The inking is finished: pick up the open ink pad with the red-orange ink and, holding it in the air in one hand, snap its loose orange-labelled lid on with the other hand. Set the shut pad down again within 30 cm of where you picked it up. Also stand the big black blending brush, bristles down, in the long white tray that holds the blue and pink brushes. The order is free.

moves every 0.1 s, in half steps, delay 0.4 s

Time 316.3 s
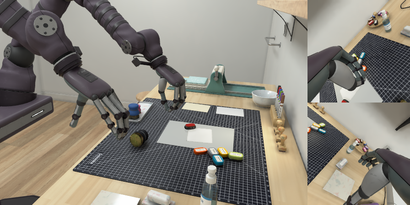C520 R465573404500600500595500468114t515476637i521609641m504609641r487610636l472611618e358474427 L515589480500600500417500555000t515465640i521454641m504454640r487454636l473451621e420489530

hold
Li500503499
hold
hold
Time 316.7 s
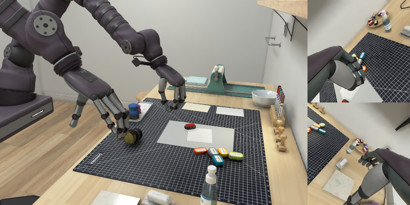C520 R465573404500600500595500468114t515476637i521609641m504609641r487610636l472611618e358474427 L515589480500600500417500555000t515464639i521454641m504456640r487454636l473451621e420489530

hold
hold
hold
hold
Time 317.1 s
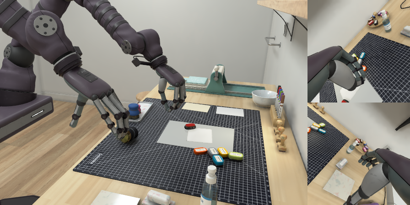C520 R465573404500600500595500468114t515476637i521609641m504609641r487610636l472611618e358474427 L515589480500600500417500555000t515464639i521454641m504456640r487454636l473451621e420489530

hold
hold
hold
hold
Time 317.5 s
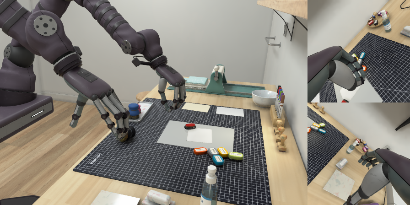C520 R465573404500600500595500468114t515476637i521609641m504609641r487610636l472611618e358474427 L515589480500600500417500555000t515464639i521454641m504456640r487454636l473451621e420489530

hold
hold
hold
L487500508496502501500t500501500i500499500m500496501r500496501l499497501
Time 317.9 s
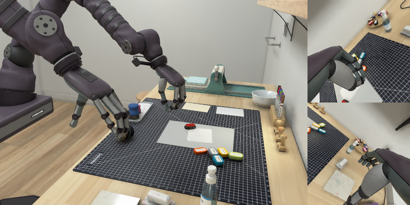C520 R465573404500600500595500468114t515476637i521609641m504609641r487610636l472611618e358474427 L515589480500600500417500555000t515464639i521454641m504456640r487454636l473451621e420489530

L473502519491502505500t500515502i501486501m500482503r500489501l499486502
L460506529485504508500t500531502i501468502m500470502r499468501l500473502
L451508536483504510500t500534500i499470500m500468500r500465500l500470500
L444510541478506511500t500522498i499479498m500480498l501480499
L438510545478506513500t500509498i499489498m500488498r501490499l501490498
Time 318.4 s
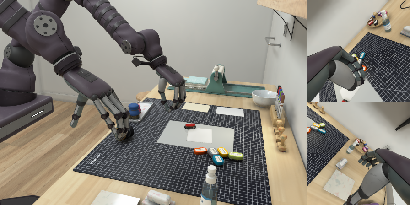C520 R465573404500600500595500468114t515476637i521609641m504609641r487610636l472611618e358474427 L514589480499600500417500555000t515464639i521454641m504455640r487453636l473450621e420489531

L436510546476506513500m500495499l500494498
L434510546476506515500
L434512546476506515500
L434512546476506515500l500499500
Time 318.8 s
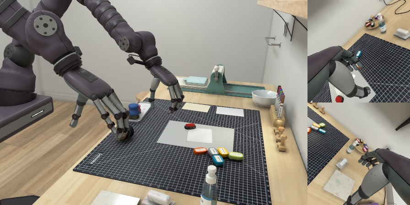C520 R465573404500600500595500468114t515476637i521609641m504609641r487610636l472611618e358474427 L507591485494599491418501557063t515498640i521422641m504420641r487417637l472419622e420488542

L436514546474506515500
L436516546474506515500
L436522546474506515500
L438526545474506515500
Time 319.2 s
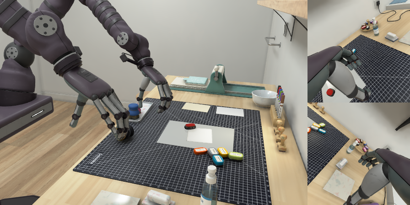C520 R465573405500600500595500468114t515476637i521609641m504609641r487610636l472611618e358474427 L496593491486597479420502560070t515500639i521416641m504415640r488415636l472413620e418489558

L442536541476506515500
L449546536476506513500
L465556524480506512500
L478560513485504508500
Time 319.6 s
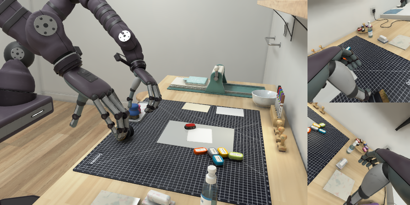C520 R465573405500600500595500468114t515476637i521609641m504609641r487610636l472611618e358474427 L486596498478592467422504562070t515500639i521416641m504415640r488415636l472412620e416493574

L491556507491502507500
L496550501493502505500
L498534502
hold
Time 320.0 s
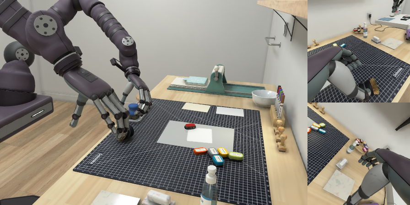C520 R465573405500600500595500468114t515476637i521609641m504609641r487610636l472611618e358474427 L477602504471585456423506564070t515500639i521416641m504415640r488415636l472412621e416502587

hold
hold
hold
hold
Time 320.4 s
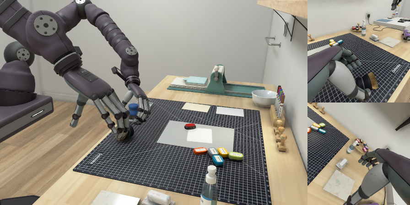C520 R465573405500600500595500468114t515476637i521609641m504609641r487610636l472611618e358474427 L476611504467582453424507565070t515500639i521416641m504415640r488415636l472412621e420510591

hold
L498498498
L499498496
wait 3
L494514497t500499500r500503500l500503500
L493530495t500496500i500502499m500501500
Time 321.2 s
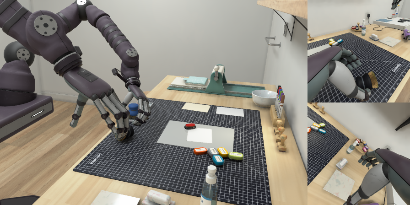C520 R465573405500600500595500468114t515476637i521609641m504609641r487610636l472611618e358474427 L476612504467582452424507565070t515500639i521416641m504415640r488415636l472412621e421511591

L493544493t500497500i500503500m500503500
L495548495t500496500i500503500m500502500
L496546498t500500501i500501500m500502500
L498538500t500496500i500502500
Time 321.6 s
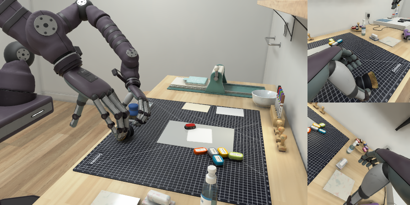C520 R465573405500600500595500468114t515476637i521609641m504609641r487610636l472611618e358474427 L476613504467582453424507565070t515500639i521416641m504415640r488417636l473414620e421511591

L498524500t500501500i500499500
Li500499500
L498504500i500499500
Lt500496500i500505500m500505500r500505500l500505500
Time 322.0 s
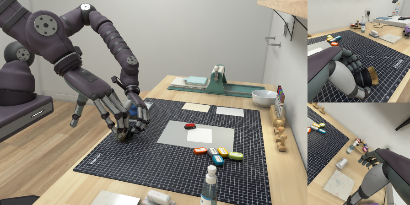C520 R465573405500600500595500468114t515476637i521609641m504609641r487610636l472611618e358474427 L476620503467581452424507565064t515497640i521419640m504418640r488418636l473415620e424517592

Li500505500
Li500505500m500505500r500505500l500505500
Lt500498500i500505500m500505500r500505500l500505500
Li500505500m500505500r500505500l500505500
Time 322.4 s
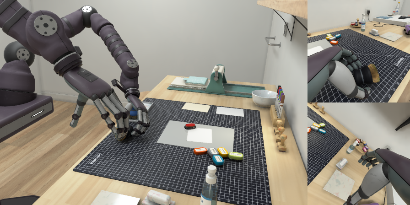C520 R465573405500600500595500468114t515476637i521609641m504609641r487610636l472611618e358474427 L476623503467582452424507565064t515497640i521418640m504418640r488418636l473415620e425519592

Lt500498500i500505500m500505500r500506500l500505500
Lt500497500i500505500m500505500r500506500l500505500
Lt500497500i500505500m500505500r500506500l500505500
Lt500497500i500505500m500505500r500506500l500505500
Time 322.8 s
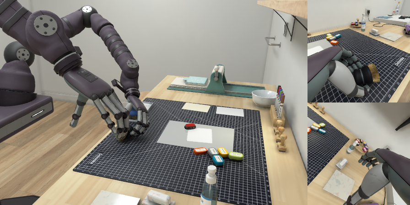C520 R465573405500600500595500468114t515476637i521609641m504609641r487610636l472611618e358474427 L476623503467582452424507565052t515492640i521426640m504426640r488425636l473423620e426519592

Lt500496500i500505500m500505500r500506500l500505500
Lt500501500i500499500m500505500r500506500l500505500
Lt500495499i500501499m500500499r500502500l500504500
Lt500490499i500504499m500500499
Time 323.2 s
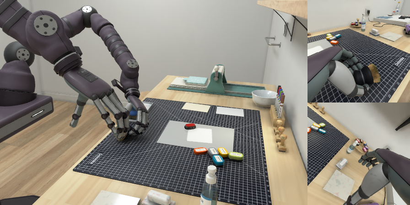C520 R465573405500600500595500468114t515476637i521609641m504609641r487610636l472611618e358474427 L476623503467582452424507565043t515489640i521432640m504432640r488433636l473429620e426519592

Lt500487499i500506499m500501499
hold
Lt500488499i499508498m500506499r500502500l500502500
Li499509498
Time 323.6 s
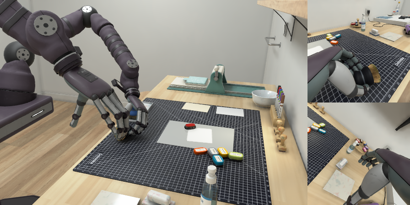C520 R465573405500600500595500468114t515476637i521609641m504609641r487610636l472611618e358474427 L476623503467582452424507565041t515489640i521433640m504434640r488438636l473435621e426519592

Lt501488498l500502500
Lt501487498
hold
hold
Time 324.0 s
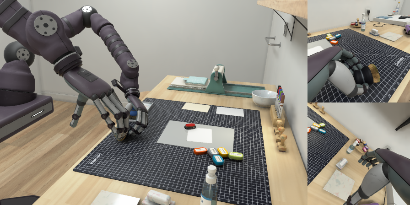C520 R465573405500600500595500468114t515476637i521609641m504609641r487610636l472611618e358474427 L476623503467582452424507565039t515486640i521433641m504433641r488439636l473436621e426519592

L496474500504498497500t500486498
L496444500509498495500
L496408498513496494500
L496384500517496492500
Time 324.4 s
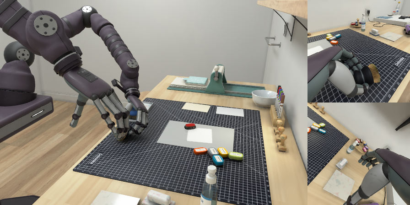C520 R465573405500600500595500468114t515476637i521609641m504609641r487610636l472611618e358474427 L476623503467582452424507565038t515487640i521434641m504434641r488439636l473437620e426519592

L498376514524494489500
L502382534532492486500
L505404557538488483500
L507426571543488481500
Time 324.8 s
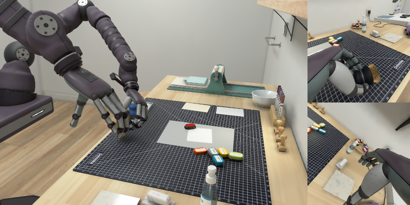C520 R465573405500600500595500468114t515476637i521609641m504609641r487610636l472611618e358474427 L476614503470585456423506564038t515486640i521434641m504434641r488439636l473437620e422511590

L508446582545486479500
L511460586545486479500
L512472584541488481500
L510480578538490483500
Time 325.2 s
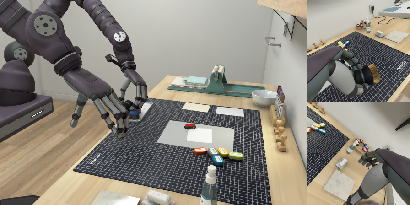C520 R465573405500600500595500468114t515476637i521609641m504609641r487610636l472611618e358474427 L477597510479593470420501560038t515486640i521434641m504434641r488439636l473437620e410490579

L509486570534490484500
L507490553528492487500i500509498m501506498
L505492541522494489500
L504494535517496492500
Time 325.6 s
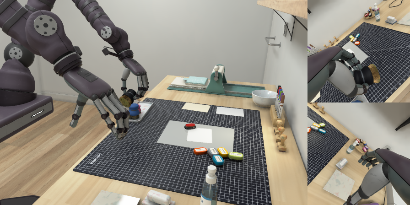C520 R465573405500600500595500468114t515476637i521609641m504609641r487610636l472611618e358474427 L479592525490599492416496554038t515486640i521434641m504434641r488439636l473437620e397479569

L504494533515496492500
L504496533515496492500
L502498534517496492500
L501500540519494490500
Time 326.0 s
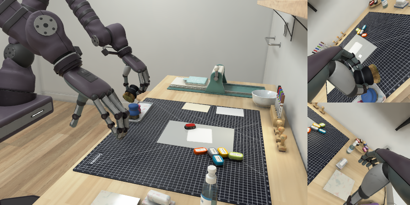C520 R465573405500600500595500468114t515476637i521609641m504609641r487610636l472611618e358474427 L481590535497600507413494549038t515486640i521434641m504434641r488439636l473437620e392475565

L502500549524494489500
L503502557526492487500
L508502567530492484500
L512504578537490480500
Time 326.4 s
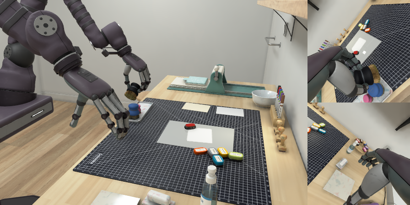C520 R465573405500600500595500468114t515476637i521609641m504609641r487610636l472611618e358474427 L482590540501599516412493547038t515486640i521434641m504434641r488440636l473437620e390474564

L513506586541488479500t502486498
L513510588543488479500
L513514590545488479500
L513520588545488479500
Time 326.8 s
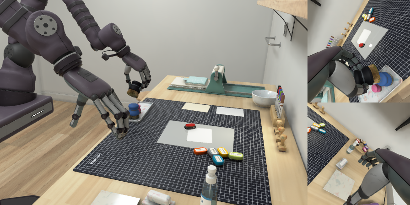C520 R465573405500600500595500468114t515476637i521609641m504609641r487610636l472611618e358474427 L484590551507595531409493541038t515486640i521434641m504434641r488440636l473437620e389475567

L513528586545486479500
L512542580545486479500
L510568562543488481500
L507590543538490483500
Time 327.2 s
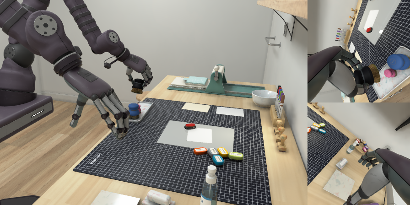C520 R465573405500600500595500468114t515476637i521609641m504609641r487610636l472611618e358474427 L486592567514583554406494533038t516487640i521434641m504434641r488440636l473437620e392476567

L503596521530492486500
L499588508521494491500e607572453
L496560500513498494500e571552465
Le539530479
